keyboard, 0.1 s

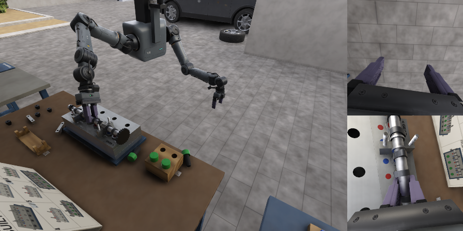R -368 539 662, 15 82 -55, -51 -41 -76, 24. L 372 860 1272, 0 100 0, 67 0 74, 94. Base. Camera 1526, 1 61 79, 100 -1 0

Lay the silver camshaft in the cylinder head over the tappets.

R> x24
